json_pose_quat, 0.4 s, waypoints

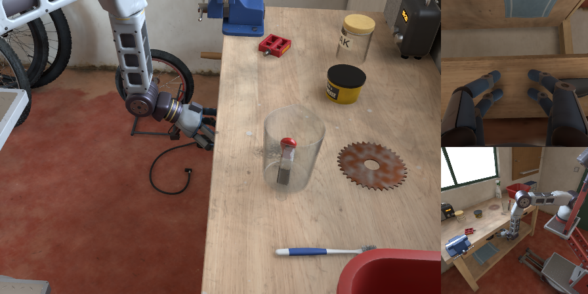R 734 388 41, 89 0 -46, 0 100 0, 45, tips 19 -31 146, 18 31 147, -18 31 146, -18 -30 146. Camera 739 -575 890, -2 73 -68, 100 5 3
{"arm": {"position": [0.734, 0.388, 0.041], "rotation": [0.519, 0.000, 0.855, 0.003], "gripper": 0.045, "thumb": [0.019, -0.031, 0.146], "index": [0.018, 0.031, 0.147], "middle": [-0.018, 0.031, 0.146], "ring": [-0.018, -0.030, 0.146]}}

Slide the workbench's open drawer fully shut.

{"arm": {"position": [0.755, 0.388, 0.045], "rotation": [0.520, 0.005, 0.854, 0.003], "gripper": 0.046, "index": [0.018, 0.032, 0.147], "middle": [-0.018, 0.030, 0.147], "ring": [-0.018, -0.037, 0.148]}}
